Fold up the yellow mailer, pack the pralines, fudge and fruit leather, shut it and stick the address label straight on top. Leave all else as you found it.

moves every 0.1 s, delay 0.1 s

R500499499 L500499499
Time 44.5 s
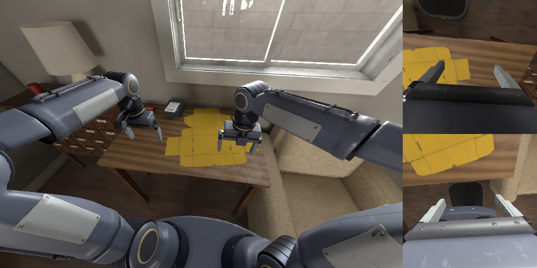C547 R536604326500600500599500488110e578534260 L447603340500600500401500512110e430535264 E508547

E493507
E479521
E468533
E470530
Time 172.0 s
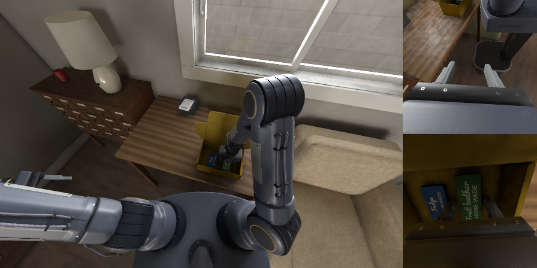C554 R540679329500600500597500476061e541545304 L377634280577561517509516402065e395553257 E500554

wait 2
R502474499
R504449498500501501500
R511443495498505504500
R521450493496510507500
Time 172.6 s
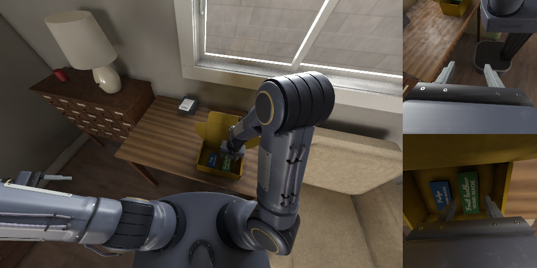C554 R543662328498600500596502473061e546536290 L377634280577561517509516402065e395553257 E500554

R535461491493519513500
R546474487491526519500
R552480486490530522500
R553480486489531522500
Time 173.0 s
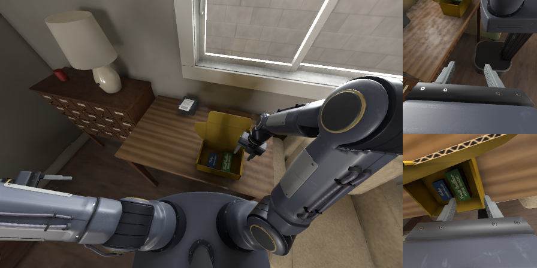C554 R560649324471595493578519441061e569532279 L377634280577561517509516402065e394553257 E500554

R551481486489529521500
R552481486489530522500
R551481486490530522500
R553481485489530522500
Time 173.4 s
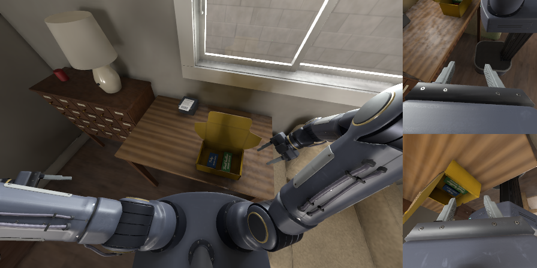C554 R582641319440580499536526410061e580536282 L377634280577561517509516402065e394553257 E500554

R552482485489530522500e525522528
R549483487490528521500
R531489491494518513500
R511496496497506505500
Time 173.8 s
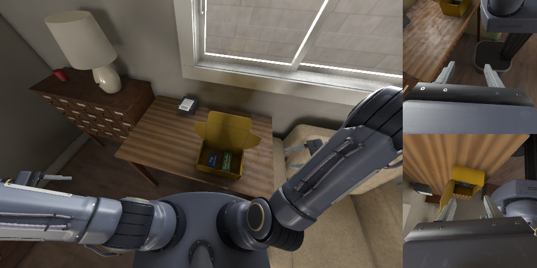C554 R601634314423562516494518402061e590544291 L377634280577561517509516402065e394553257 E500554

hold
hold
R500500499500500500500
hold
B498500496
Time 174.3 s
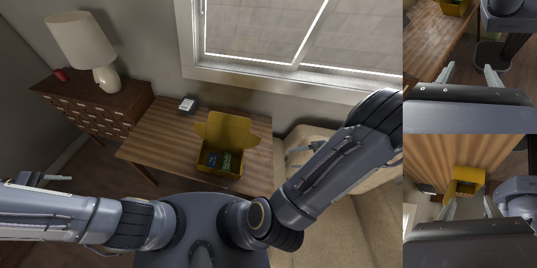C554 R601634314423561515493517402061e591545291 L377634280577561517509516402065e394553257 E500554

B491501484
B482503467
B474505451
B469506440
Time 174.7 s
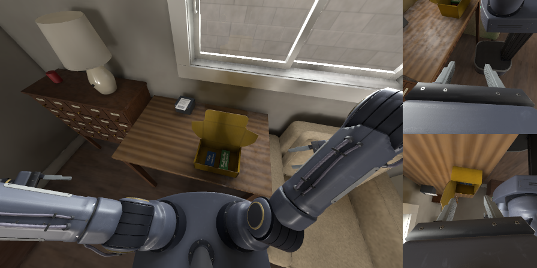C554 R601634313423561515494517402061e592544287 L377634279577561517509516402065e394553257 E500554

B465506434
B465506433
B468506439
B473505449
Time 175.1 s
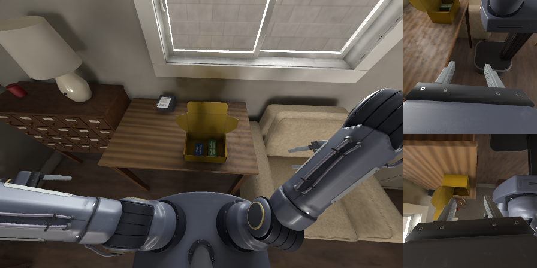C554 R601634314422561516493517402061e591545288 L377634280577561517509517402065e394553258 E500554

B480503461
B489501478
hold
hold
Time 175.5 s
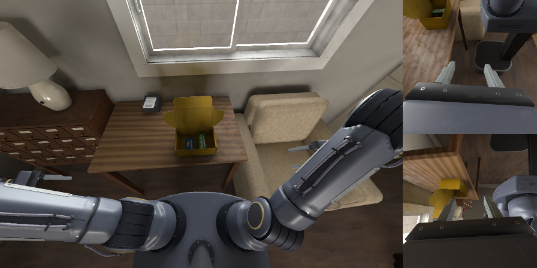C554 R601634314423561516493517402061e591545292 L377634280577561517509517402065e394553258 E500554

hold
hold
hold
R485500519498499503497 L519497513499499502497
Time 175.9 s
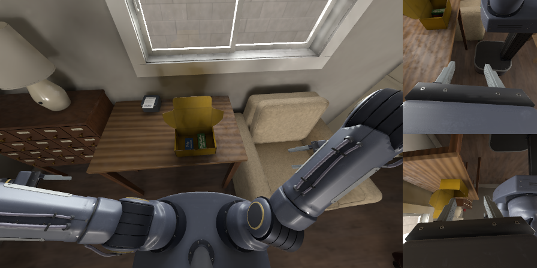C554 R601634314423561515494517402061e591545291 L377634280577561517509516402065e394553257 E500554

R469500539495498505500 L538494527498499503500
R464502547494497506500 L545493533497499503500
R462501548495497506500 L546493532497498503500
R462500547495497506497 L545493531498497504497
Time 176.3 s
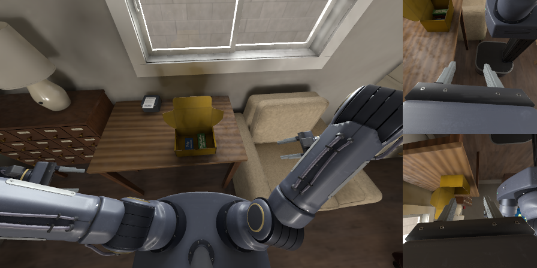C554 R588634329418557508496509400058e586547299 L392632291574565516509513401062e405543258 E500554

R462500547495498506500e484514528 L545492532498498504500
R463500547495498506497 L545493532498498503497
R463500546495497506500 L544493531498498503500
R463500546495497506500 L544493531498498503497
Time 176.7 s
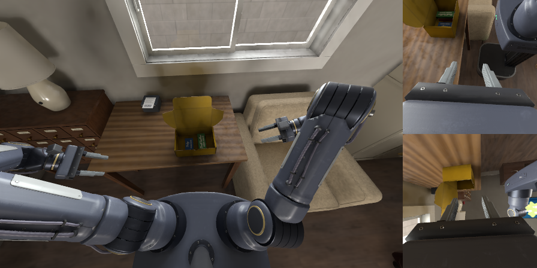C554 R572635350413550500500501400052e579554311 L411630305570569516512510401056e416537257 E500554

R463500546495498506500 L544493531498498503500
R463500547495498506500 L544493531497498503497
R463501547495498506500e487532527 L545493531497498504500
R463501546494498506497e488536527 L545493532498498504497
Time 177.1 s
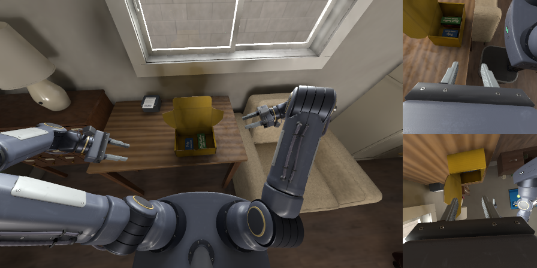C554 R555635370410542492505492400052e574566322 L430627319566574514514506401050e420535257 E500554

R463501544495498506497e489538525 L544493532498498503500
R464503531497499505500 L544493531498498503497
R464507517498500503497 L544493531498498503500
R467509504 L543493531498498503497
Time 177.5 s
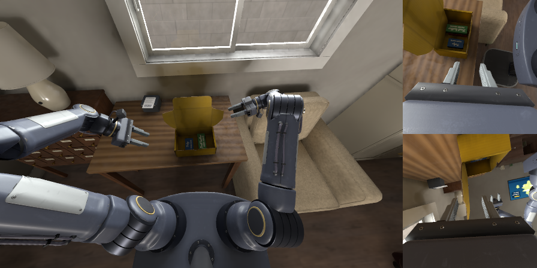C554 R539636385407535486509486401049e568577329 L449624333561578513516503401044e419536261 E500554

R467511498 L544493532498498503500
R468511495 L544493532498498503497
R470510495 L541493530498498503500e497511534
R482506497 L526496518499498502497
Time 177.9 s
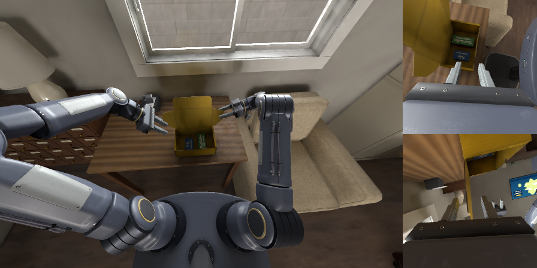C554 R526641385407534486509485401049e563577330 L466622346558581511518501402038e417538271 E500554

R494502498 L509498505
L500499499501500500497
L499499499
L499499499500500500497
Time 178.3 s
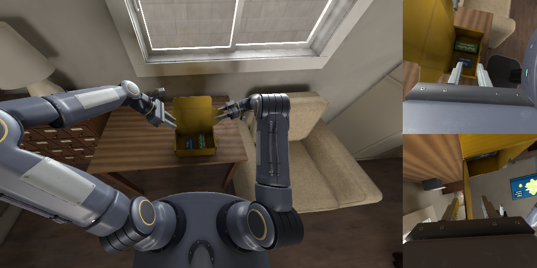C554 R521642384407534487509486401049e561576330 L472621351556582511520500402032e417540276 E500554

L500499499
R501499499 L500499499500500500497
R501499500
L500500499500500500497
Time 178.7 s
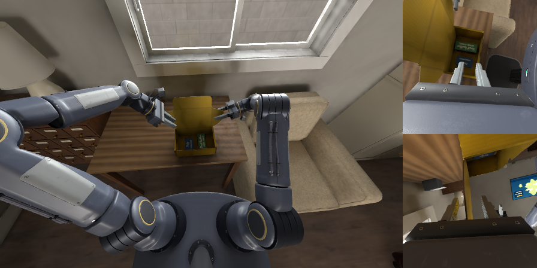C554 R521642384407534487509486401049e561576330 L472621351556582511520500402026e417540276 E500554

hold
L500500499500500500497
L500499499
R501499499500500500460 L500499499501500500497
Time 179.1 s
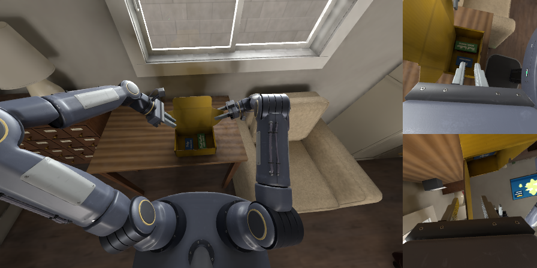C554 R522642384407534487509486401049e561576330 L472621351556582511520500402020e417540276 E500554

R501499499500500500460
R500499498500500500460 L500499499500500500497
R500499499500500500460
R500499499500499500472
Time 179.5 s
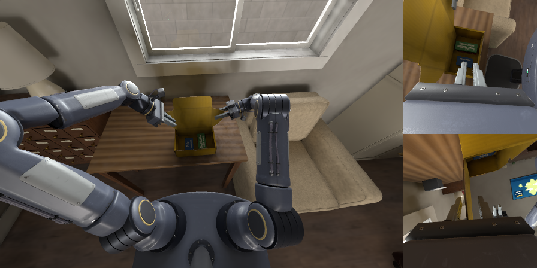C554 R522642384407534487509485401020e561576330 L472621351556582511520500402014e417540276 E500554

hold
hold
hold
hold
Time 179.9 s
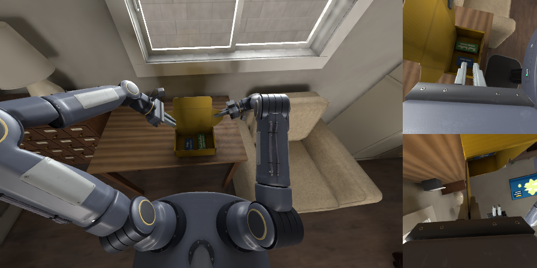C554 R522642384407534486510485402002e561577330 L472621351556582511520500402014e417540276 E500554

hold
hold
hold
R499499498
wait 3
L513488512501501497500
L526476526501502494500
